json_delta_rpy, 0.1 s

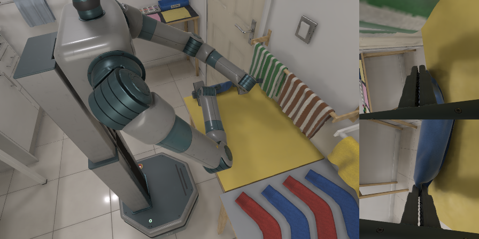R 406 252 810, 1 77 -64, -1 -64 -77, 4. L 673 249 811, 23 75 -62, -1 -64 -77, 3. Base. Camera 132 -585 1641, 12 63 -77, 95 -30 -9

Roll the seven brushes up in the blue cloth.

{"right": {"position": {"x": -0.1, "y": -2.7, "z": -2.9}}, "left": {"position": {"x": 0.0, "y": -1.5, "z": -2.7}, "grip": 0.01}}
